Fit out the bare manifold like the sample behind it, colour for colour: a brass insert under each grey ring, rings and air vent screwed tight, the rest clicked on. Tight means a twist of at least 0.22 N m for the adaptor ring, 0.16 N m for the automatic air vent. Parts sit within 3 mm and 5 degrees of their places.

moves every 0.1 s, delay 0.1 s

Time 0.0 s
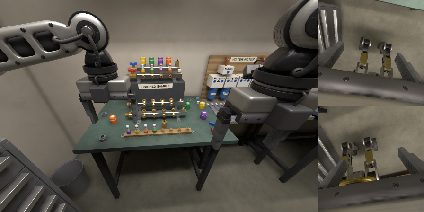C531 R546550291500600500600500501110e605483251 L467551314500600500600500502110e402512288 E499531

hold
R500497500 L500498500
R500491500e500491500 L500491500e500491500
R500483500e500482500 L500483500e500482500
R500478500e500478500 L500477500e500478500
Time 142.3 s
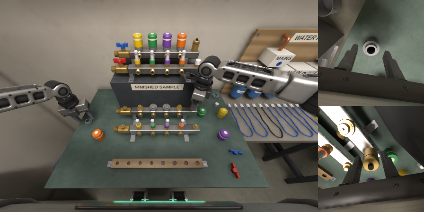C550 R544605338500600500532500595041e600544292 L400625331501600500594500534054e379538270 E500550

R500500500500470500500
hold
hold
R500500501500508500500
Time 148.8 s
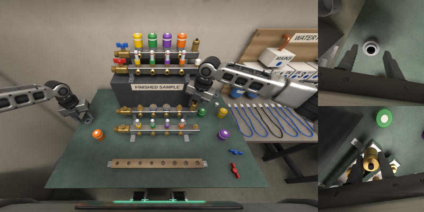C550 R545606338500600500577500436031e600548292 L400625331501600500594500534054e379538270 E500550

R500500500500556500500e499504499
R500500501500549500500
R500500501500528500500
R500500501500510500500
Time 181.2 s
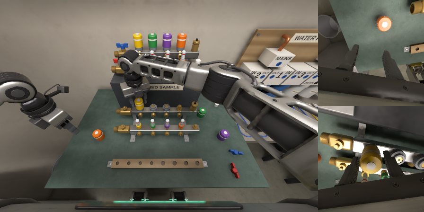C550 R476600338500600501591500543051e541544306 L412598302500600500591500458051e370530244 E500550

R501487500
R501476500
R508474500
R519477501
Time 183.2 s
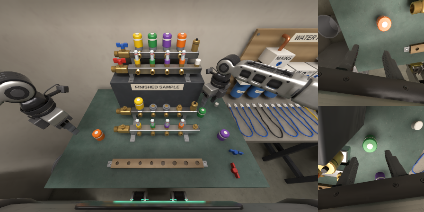C550 R564609344499600500590501543057e607546286 L412597302500600500591500458051e370530244 E500550

R495516501
R498505500
hold
hold
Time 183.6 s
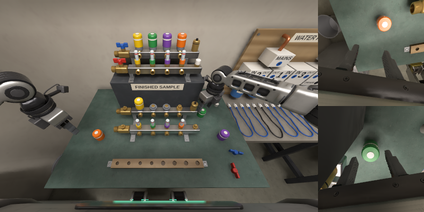C550 R563617344500600500591500542057e605550287 L412598302500600500591500458051e370530244 E500550

hold
R500515500e497502502
R499528500500500499500
R499526500
R500516500
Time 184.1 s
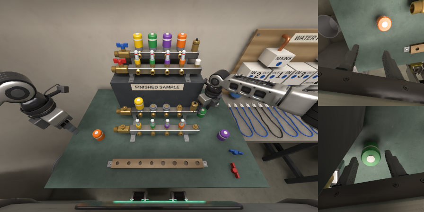C550 R563624344500600500590500543057e603552287 L412598302500600500591500458051e370530244 E500550

R501507500
R500503500500500500460
R500501501500500500460
R500500500500500500460
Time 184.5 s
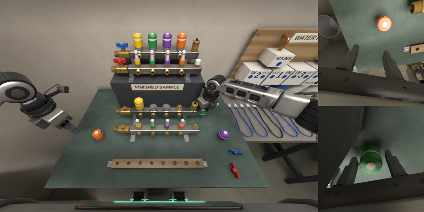C550 R563628344501600500590500543049e602554287 L412598302500600500591500458051e370530244 E500550

R500500500500500500490
R500498500500500500490
R502488499500500500490
R502474498
R500458496
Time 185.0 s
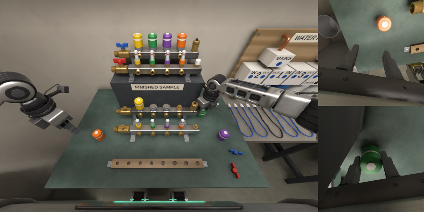C550 R563626344501600500590499543041e603553287 L412598302500600500591500458051e370530244 E500550

R497447495
R489442495
R480442496e498478508
R469446497e489480515
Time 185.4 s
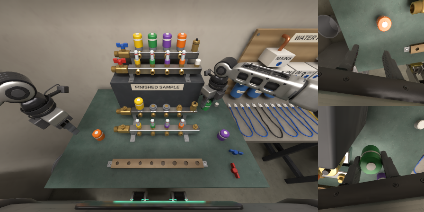C550 R561605342501600500590499543041e607545286 L412598302500600500591500458051e370530244 E500550

R459452497e481483520
R450464497500500500500e474487523
R443475497e465490526
R439488497
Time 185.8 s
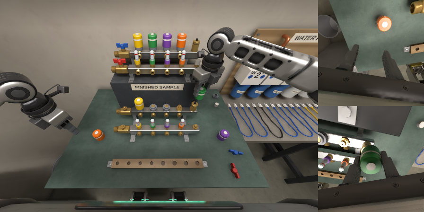C550 R544584341501600500590499543041e599537295 L412598302500600500591500458051e370530244 E500550

R438499497
R439511497
R440519497
R444524497
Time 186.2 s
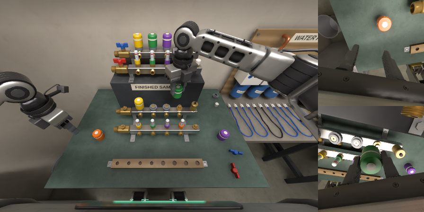C550 R517583339501600500590499543041e579537305 L412598302500600500591500458051e370530244 E500550

R450525497e458509506
R462522497
R475516498
R488509499
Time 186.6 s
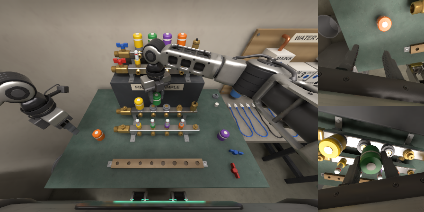C550 R496593338501600500590499543041e561542308 L412598302500600500591500458051e371530244 E500550

hold
hold
hold
hold
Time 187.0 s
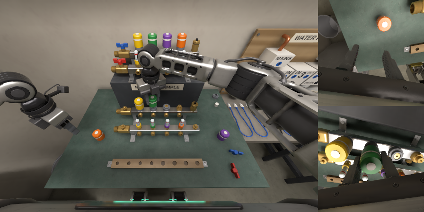C550 R492596338501600500590499543041e558543308 L412598302500600500591500458051e370530244 E500550

R501503500
R501506501500500501500
R501511501
R500514500
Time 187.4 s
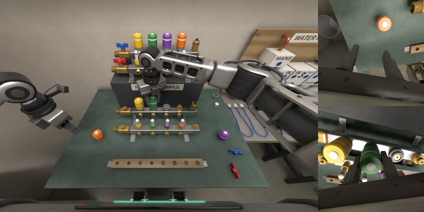C550 R493597338500600500590500543041e558544308 L412598302500600500591500458051e370530244 E500550

R500516500
R500515500
R500517500
hold
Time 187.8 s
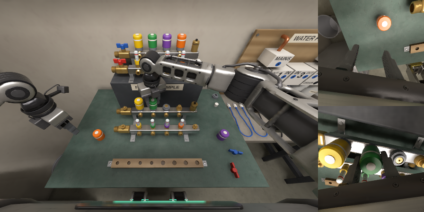C550 R492601339500600501591500542041e558546308 L412598302500600500591500458051e370530245 E500550

R501510500
R501504500
R501500500
R500498500
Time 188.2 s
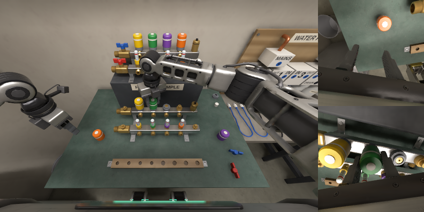C550 R493600338499600501591500542041e558546307 L412598302500600500591500458051e370530244 E500550

R500497500
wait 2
R500498500
R500500500499500500510
hold
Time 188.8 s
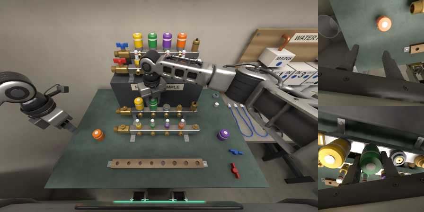C550 R493600338499600501591500542042e559546307 L412598302500600500591500458051e370530244 E500550

hold
hold
R501499500
R501489500
R501478499
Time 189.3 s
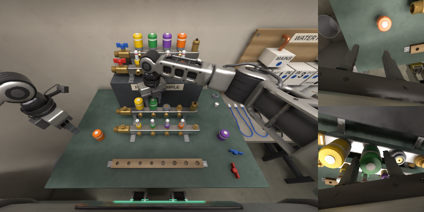C550 R493600338499600500591500542051e558546307 L412598302500600500591500458051e370530244 E500550

R504473498e505484503
R510476497
R524486492
R538496487500500500503
